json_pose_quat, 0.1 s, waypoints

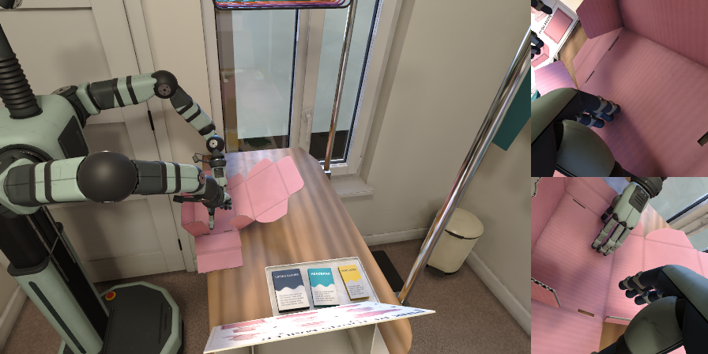R 491 -99 972, -3 -6 -100, 43 90 -7, 81, tips 13 -10 103, 18 89 104, 3 90 105, -10 90 102. L 504 112 873, 2 -2 -100, -1 100 -2, 81, tips 13 7 103, 17 -88 105, 3 -89 105, -11 -90 102. Base. Camera 491 -814 1661, 17 78 -60, 98 -20 1
{"right": {"position": [0.491, -0.099, 0.972], "rotation": [0.005, -0.219, -0.975, 0.034], "gripper": 0.081, "thumb": [0.013, -0.010, 0.103], "index": [0.018, 0.089, 0.104], "middle": [0.003, 0.090, 0.105], "ring": [-0.010, 0.090, 0.102]}, "left": {"position": [0.504, 0.112, 0.873], "rotation": [0.009, -0.003, 1.000, -0.011], "gripper": 0.081, "thumb": [0.013, 0.007, 0.103], "index": [0.017, -0.088, 0.105], "middle": [0.003, -0.089, 0.105], "ring": [-0.011, -0.090, 0.102]}, "base": [0.000, 0.000, 0.000]}

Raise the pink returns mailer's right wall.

{"right": {"position": [0.492, -0.098, 0.970], "rotation": [0.006, -0.219, -0.975, 0.034], "thumb": [0.013, -0.011, 0.104], "index": [0.018, 0.089, 0.105], "ring": [-0.011, 0.090, 0.102]}, "left": {"position": [0.505, 0.115, 0.864], "rotation": [0.004, -0.013, 1.000, -0.002], "gripper": 0.080, "thumb": [0.016, 0.007, 0.103], "index": [0.018, -0.089, 0.104], "middle": [-0.001, -0.088, 0.106]}}
